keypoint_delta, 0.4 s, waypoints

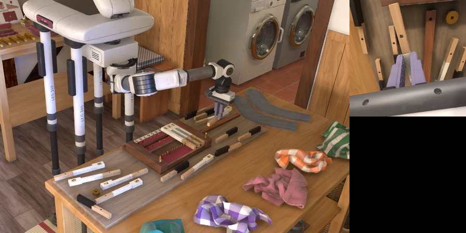R 259 916 1635, 0 100 0, -81 0 59, 11. Base. Camera 1043, 3 50 87, 100 -7 0

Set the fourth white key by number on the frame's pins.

R406493441501500521499500477 B500500500
